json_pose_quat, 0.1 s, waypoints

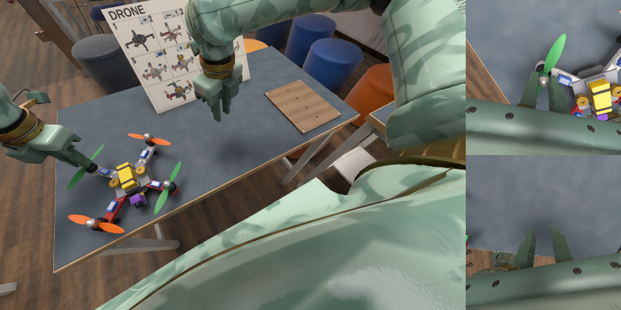R 439 -155 121, 0 0 -100, 36 -93 0, 26. L 495 223 83, 0 0 -100, -52 -85 0, 17. Base. Head -29 60. Camera 150 -32 435, 44 -24 -87, -48 -88 0
{"right": {"position": [0.439, -0.155, 0.121], "rotation": [0.001, -0.983, -0.184, 0.000], "gripper": 0.026}, "left": {"position": [0.495, 0.223, 0.083], "rotation": [0.001, 0.962, -0.273, -0.002], "gripper": 0.017}, "base": [0.000, 0.000, 0.000], "head": [-0.498, 1.050]}

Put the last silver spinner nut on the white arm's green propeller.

{"right": {"rotation": [0.001, -0.984, -0.178, -0.001]}, "left": {"position": [0.495, 0.224, 0.083], "rotation": [0.001, 0.908, -0.419, 0.000], "gripper": 0.011}, "base": [0.000, 0.000, -0.001], "head": [-0.496, 1.049]}
